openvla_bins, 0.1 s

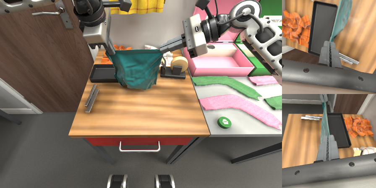R 77 -152 417, -85 19 49, -1 -94 35, 2. L -101 -150 424, 14 34 93, 0 94 -34, 2. Base. Head 0 52. Camera 1249, 0 -62 -79

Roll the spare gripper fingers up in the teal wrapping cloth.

128 133 129 130 128 129 0 128 133 129 130 128 127 0 128 128 128 128 128
